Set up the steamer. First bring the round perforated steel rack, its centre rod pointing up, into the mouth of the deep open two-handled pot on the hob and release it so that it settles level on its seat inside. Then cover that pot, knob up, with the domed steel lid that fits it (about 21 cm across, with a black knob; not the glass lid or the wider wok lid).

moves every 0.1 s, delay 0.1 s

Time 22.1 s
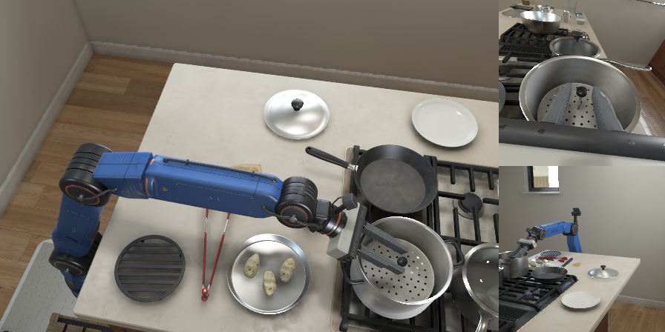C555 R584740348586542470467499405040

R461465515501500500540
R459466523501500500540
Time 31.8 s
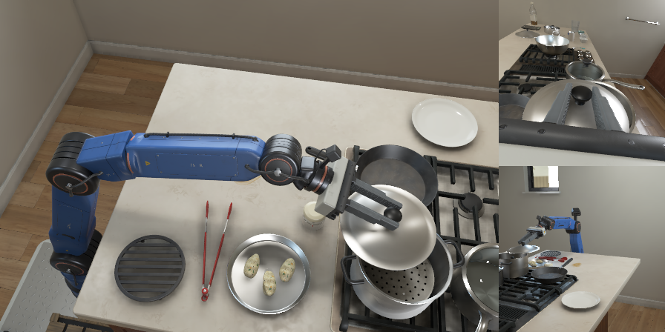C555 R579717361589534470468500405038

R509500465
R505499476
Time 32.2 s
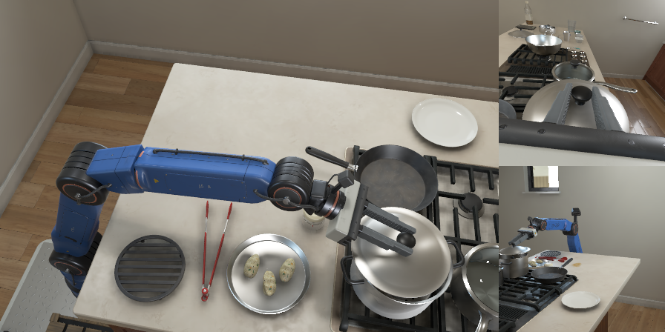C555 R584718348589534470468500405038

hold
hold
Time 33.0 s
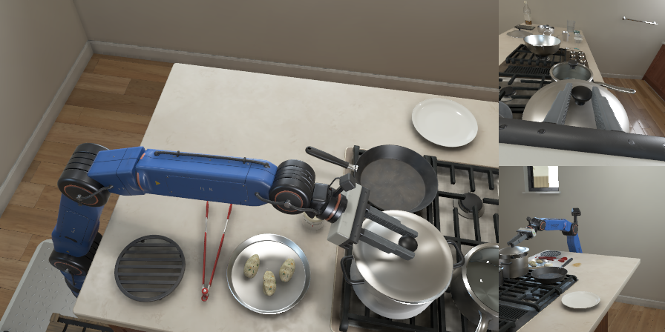C555 R584718347589533469467500405038

hold
hold
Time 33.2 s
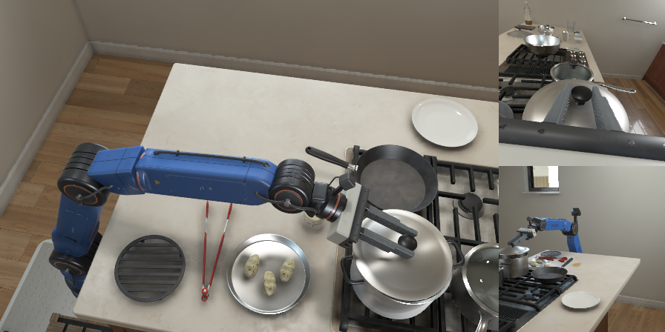C555 R584718348589533469468500405038

R502500498
R505503498
R507506498
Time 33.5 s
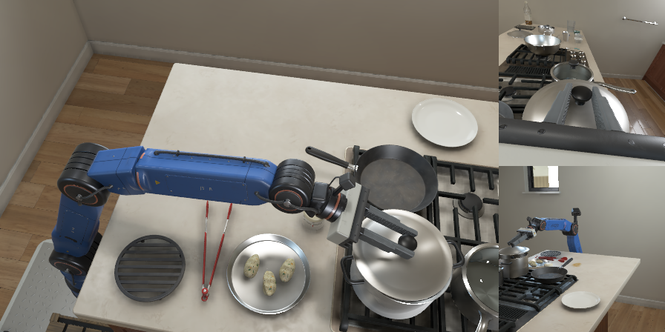C555 R584718348589533469468500405038

R505506498
R503506498
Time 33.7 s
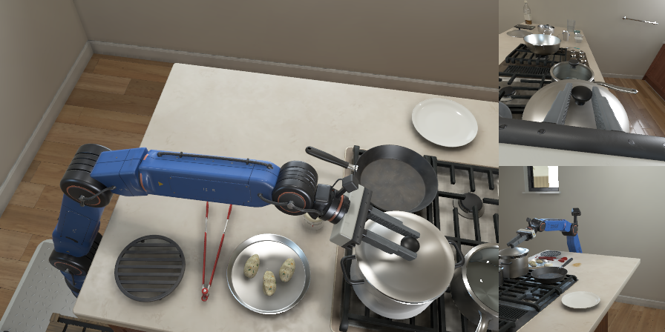C555 R586720347589533469467500405038

R501506499
R499505499
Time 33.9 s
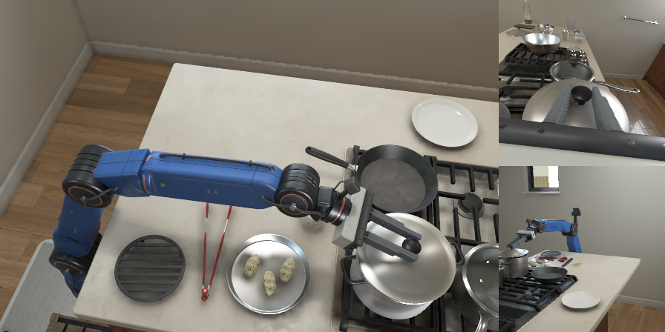C555 R587722347589533469468500405038

R498503499
R498501499
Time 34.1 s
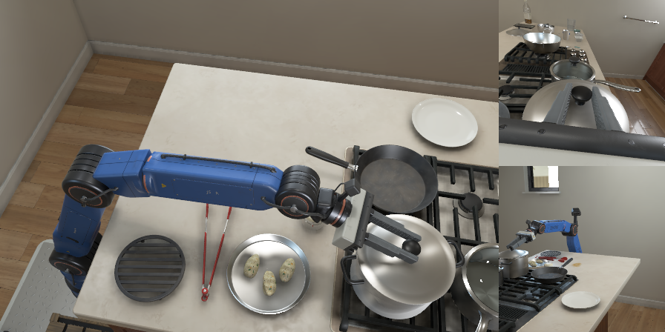C555 R587723347589533469468500405038

hold
hold
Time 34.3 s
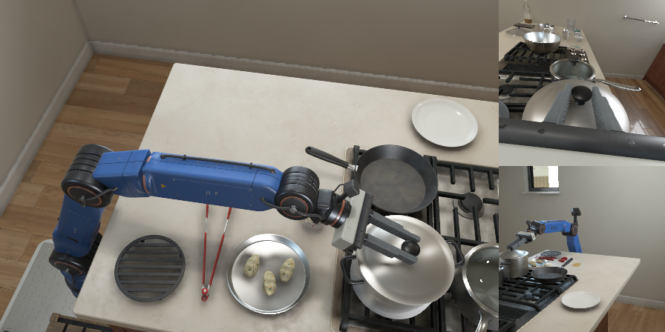C555 R587724347589533469468500405038

R499498499
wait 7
R499498499500500500532
hold
hold
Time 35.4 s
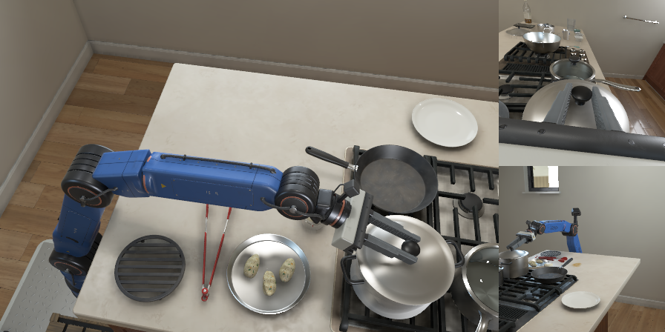C555 R587724347589533469468500405038

hold
hold
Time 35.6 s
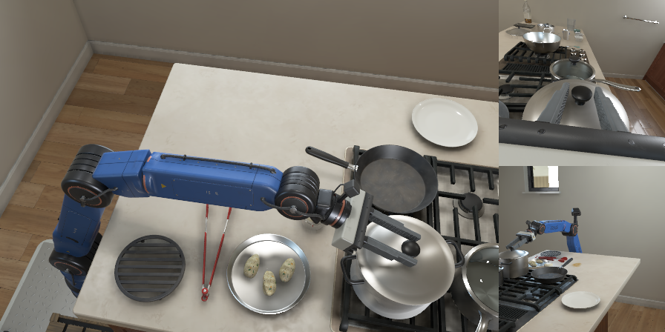C555 R587724347589533469468500405065

hold
R497497500
R495495501
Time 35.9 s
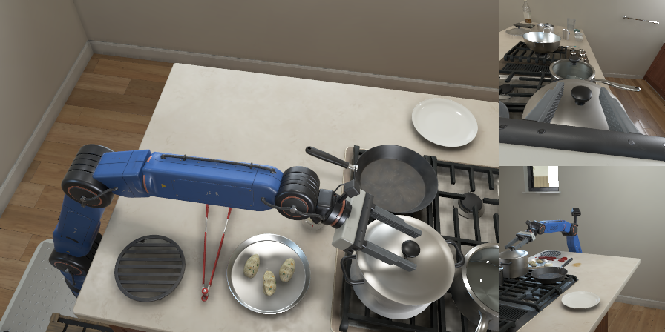C555 R587724347589533469467500405070

R490492502
R483486505
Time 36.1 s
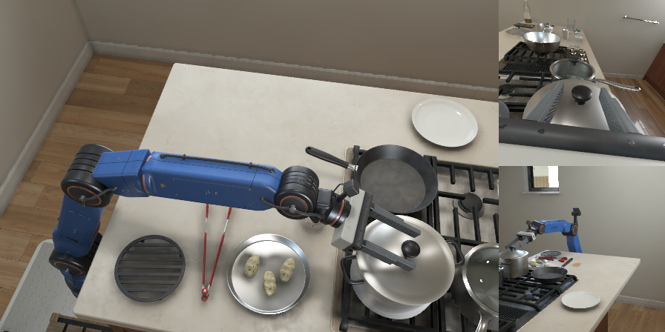C555 R586724347589533469467500405070

R475479508
R466472511
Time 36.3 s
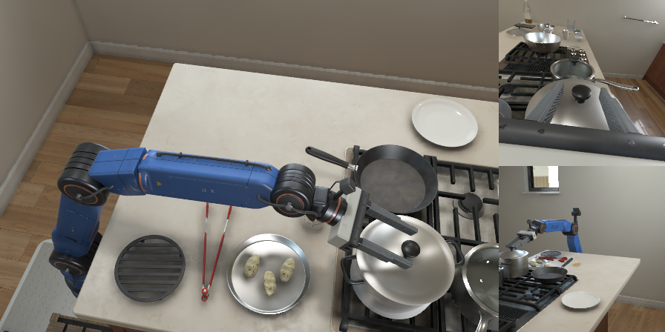C555 R584722348589533469467500405070

R461470512
R459468512
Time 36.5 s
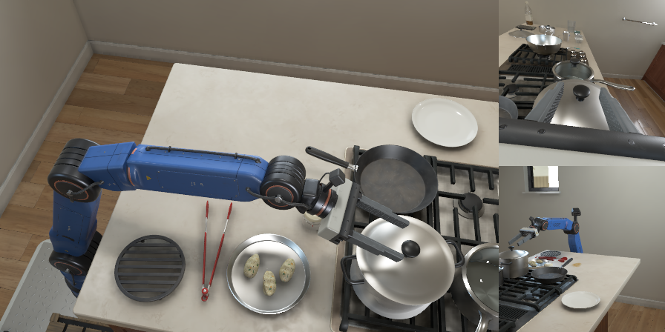C555 R578717351589533469468500405070

R462470512
R469475510
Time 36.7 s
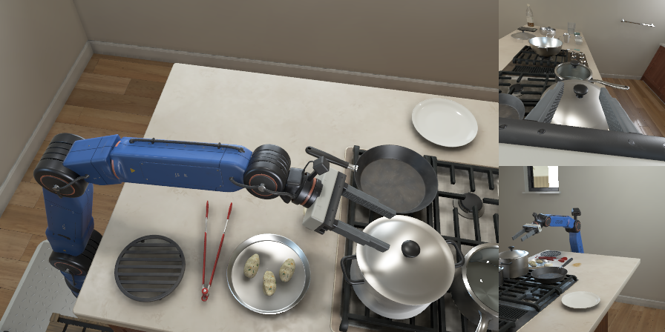C555 R569711353589533469468500405070

R476480507
R484488504
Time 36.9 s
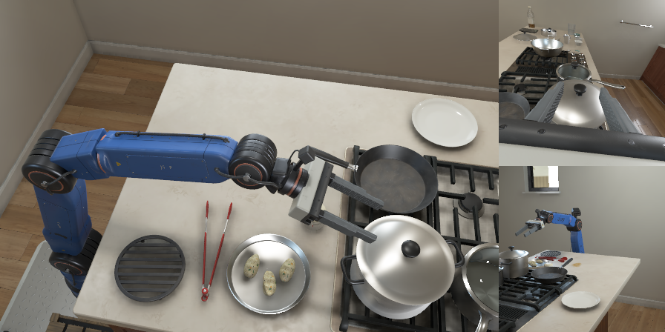C555 R563705355589533469467500405070

R489491502
R495495501
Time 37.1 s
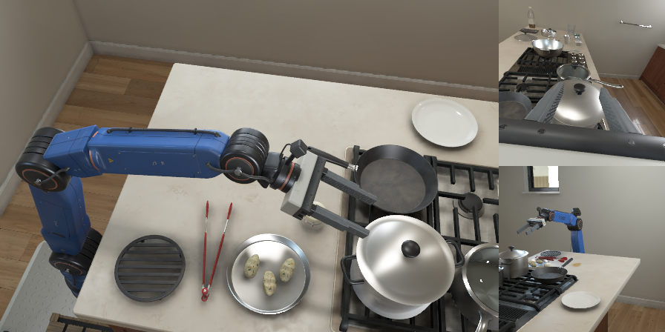C555 R559703356589533469467500405070

hold
hold
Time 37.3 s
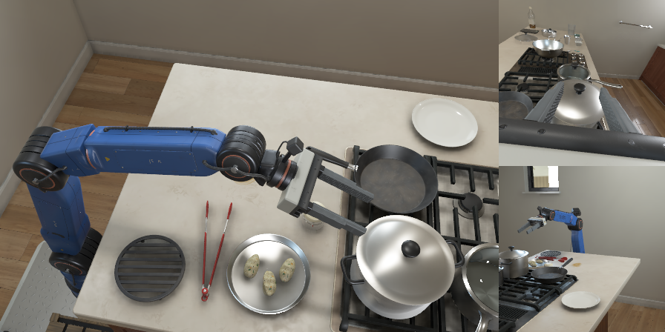C555 R558702357589533469468500405070

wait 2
R498498499
R498498498
hold
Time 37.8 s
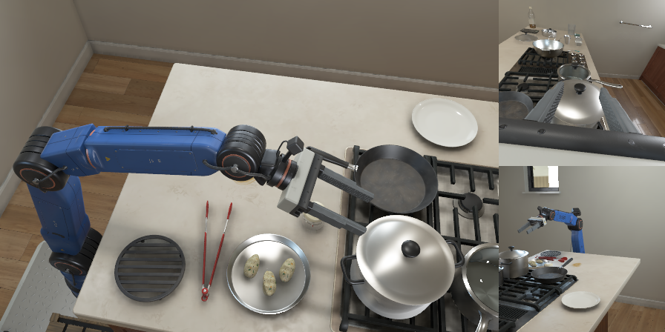C555 R558702357589533469468500405070

R499498498
hold
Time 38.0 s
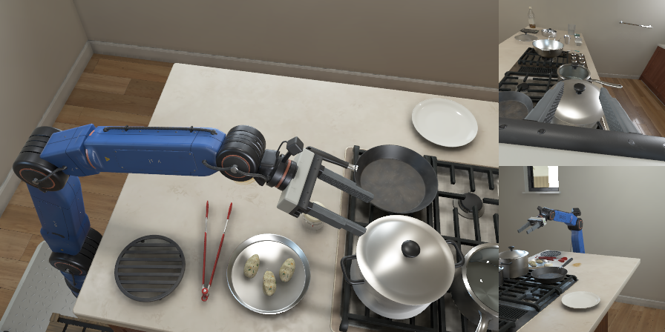C555 R558702357589533469468500405070

hold
hold
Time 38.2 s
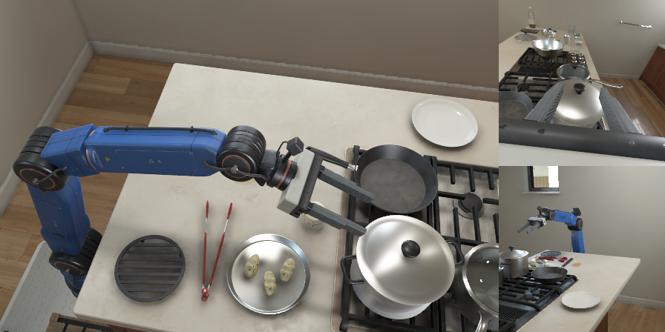C555 R558702357589533469468500405070

hold
hold
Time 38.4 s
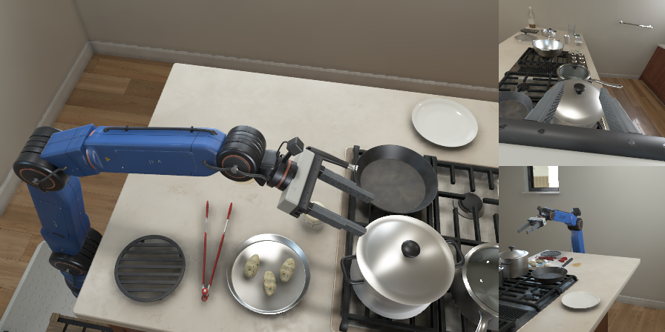C555 R558702357589533469467500405070

hold
hold
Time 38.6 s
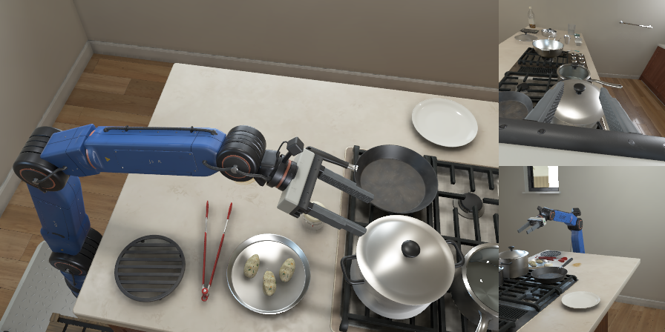C555 R558702357589533469467500405070

done
